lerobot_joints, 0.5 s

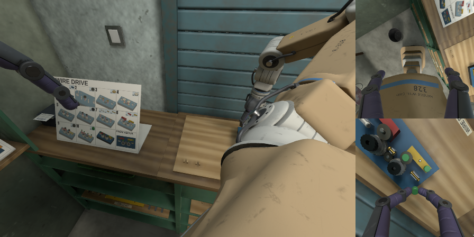R joints 31 129 -69 111 -48 20 21, 97 -633 109, 1 -1 -100, 41 91 0, 11, tips 0 -14 146, 0 14 147. L joints 166 -18 -130 64 -2 93 -40, 279 -46 438, 0 0 -100, 0 -100 0, 126, tips 0 75 146, 0 -74 147. Torso joints 514. Base. Head -54 40. Camera 67 -73 543, 45 -62 -65, -81 -58 0
{"right_j1.pos": 31.1, "right_j2.pos": 129.5, "right_j3.pos": -69.4, "right_j4.pos": 111.1, "right_j5.pos": -48.1, "right_j6.pos": 20.1, "right_j7.pos": 21.1, "right_grip.pos": 9, "right_thumb_x.pos": 0.0, "right_thumb_y.pos": -13.7, "right_thumb_z.pos": 145.7, "right_index_x.pos": 0.0, "right_index_y.pos": 14.4, "right_index_z.pos": 146.8, "left_j1.pos": 165.9, "left_j2.pos": -18.5, "left_j3.pos": -130.4, "left_j4.pos": 63.6, "left_j5.pos": -1.6, "left_j6.pos": 92.7, "left_j7.pos": -39.6, "left_grip.pos": 100, "left_thumb_x.pos": 0.0, "left_thumb_y.pos": 74.6, "left_thumb_z.pos": 146.0, "left_index_x.pos": 0.0, "left_index_y.pos": -74.0, "left_index_z.pos": 146.6, "t1.pos": 514.2, "forward.pos": 0.0, "left.pos": 0.0, "turn_left.pos": 0.0, "pan.pos": -54.3, "tilt.pos": 40.1}

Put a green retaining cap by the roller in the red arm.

{"right_j1.pos": 38.8, "right_j2.pos": 141.1, "right_j3.pos": -92.5, "right_j4.pos": 108.8, "right_j5.pos": -40.6, "right_j6.pos": 24.1, "right_j7.pos": 3.2, "right_grip.pos": 0, "right_thumb_x.pos": 0.0, "right_thumb_y.pos": -9.3, "right_thumb_z.pos": 143.9, "right_index_x.pos": 0.0, "right_index_y.pos": 7.9, "right_index_z.pos": 144.7, "left_j1.pos": 165.7, "left_j2.pos": -18.6, "left_j3.pos": -130.6, "left_j4.pos": 63.3, "left_j5.pos": -1.6, "left_j6.pos": 92.7, "left_j7.pos": -39.7, "left_grip.pos": 100, "left_thumb_x.pos": 0.0, "left_thumb_y.pos": 74.6, "left_thumb_z.pos": 146.0, "left_index_x.pos": 0.0, "left_index_y.pos": -74.0, "left_index_z.pos": 146.6, "t1.pos": 514.2, "forward.pos": 0.1, "left.pos": 0.1, "turn_left.pos": 0.0, "pan.pos": -54.3, "tilt.pos": 40.1}
